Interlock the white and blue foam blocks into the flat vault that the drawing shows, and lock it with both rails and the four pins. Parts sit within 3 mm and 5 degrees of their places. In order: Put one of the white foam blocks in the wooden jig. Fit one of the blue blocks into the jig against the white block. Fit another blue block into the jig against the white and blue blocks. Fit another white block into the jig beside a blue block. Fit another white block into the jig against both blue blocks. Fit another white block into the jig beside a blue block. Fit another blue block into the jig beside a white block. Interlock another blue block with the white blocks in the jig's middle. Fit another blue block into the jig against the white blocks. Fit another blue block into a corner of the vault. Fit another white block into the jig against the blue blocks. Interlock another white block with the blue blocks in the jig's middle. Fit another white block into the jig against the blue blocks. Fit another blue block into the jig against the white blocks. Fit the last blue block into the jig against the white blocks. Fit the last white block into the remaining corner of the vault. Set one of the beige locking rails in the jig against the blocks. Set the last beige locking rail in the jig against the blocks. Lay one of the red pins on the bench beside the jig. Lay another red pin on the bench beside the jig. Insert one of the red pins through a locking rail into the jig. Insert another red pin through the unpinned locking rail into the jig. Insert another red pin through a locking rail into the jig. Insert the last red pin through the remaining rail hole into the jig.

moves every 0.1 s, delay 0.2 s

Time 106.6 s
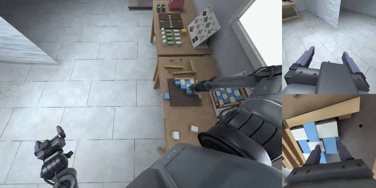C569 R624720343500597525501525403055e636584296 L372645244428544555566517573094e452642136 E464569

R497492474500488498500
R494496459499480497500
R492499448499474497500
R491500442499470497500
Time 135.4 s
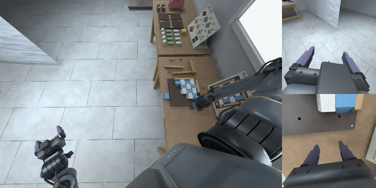C569 R623715293515599501598485515063e635573299 L372645244428544555566517573094e452642136 E464569

R514499437499495504500
R514500437500495504500
R514500437500495505500
R514500437499495505500
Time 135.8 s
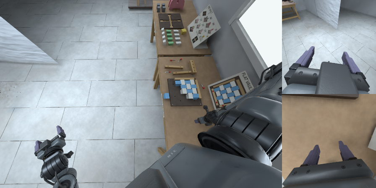C569 R629714265509600501597491522063e637575296 L372645244429544555566517573094e452642136 E464569

R514500438499495504500
R512501443500496504500
R510504451500497503500
R507509467500498502500
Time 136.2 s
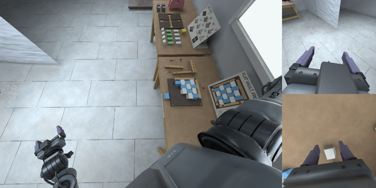C569 R635714241503600500596497529063e643583285 L372645244429544555566517573094e452642136 E464569

R504511481500499501500
R501508493
R500504498
hold
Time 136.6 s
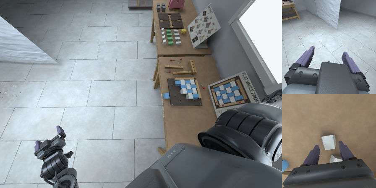C569 R638718224500600500595500532063e646591274 L372645244428544555566517573094e452642136 E464569

hold
R500500500
hold
R500501500
R500505500
R500510500
R500516500
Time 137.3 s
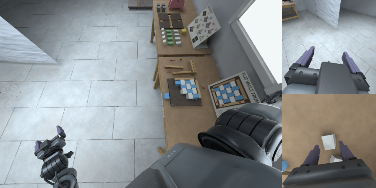C569 R638719224500600500595500532063e646592273 L372645244428544555566517573094e452642136 E464569

R500519499
R499516499500499500500
R499510499500499499460
R500506500500500499460
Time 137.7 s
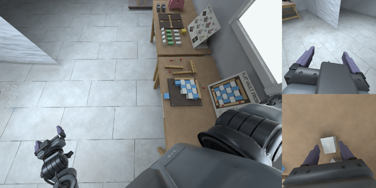C569 R638724224500600500595500532063e645596270 L372645244428544555566517573094e452642136 E464569

R501503500500500500460
R500501500
R500500500
R500500500500500500460
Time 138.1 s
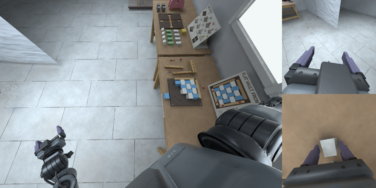C569 R638728224500600500594500533062e645598268 L372645244428544555566517573094e452642136 E464569

R500500500500500500490
R500500500500500500490
R500500500500500500490
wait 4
R500491500
R499481500
R499470502
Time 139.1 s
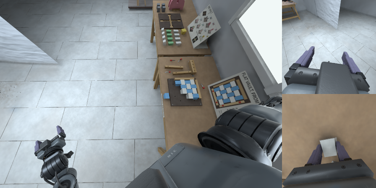C569 R638728224500600500594500533047e645598268 L372645244428544555566517573094e452642136 E464569

R498464506500501500500
R495470519500502500500
R489482533500502501500
R484493547500503501500
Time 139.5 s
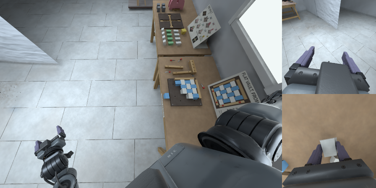C569 R638718224500600500595500533047e646590274 L372645244428544555566517573094e452642136 E464569

R480499556500504500500
R479500561500504500500
R479500562500504500500
R479500562500505500500
